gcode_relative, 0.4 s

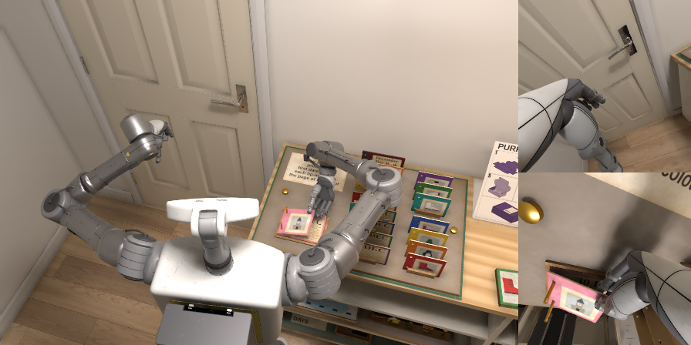R 515 -192 66, -91 37 -17, 4 -33 -94, 1, tips 17 41 134, 26 58 136, 6 59 136, -11 58 130. L 585 336 290, 0 0 -100, -100 0 0, 104, tips 9 10 133, 25 -112 135, 7 -113 135, -11 -113 131. Base. Camera -467 -243 1523, 61 14 -78, 15 -99 -6

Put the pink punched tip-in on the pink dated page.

T1 G91 G1 X0.0 Y0.0 Z0.0 A0.0 B0.0 C0.0 S17.4
T1 M100 (thumb) -1.4 -9.6 -0.2
T1 M100 (index) -0.9 10.7 -0.8
T1 M100 (middle) 0.1 8.1 -0.6
T1 M100 (ring) 0.0 9.7 1.0
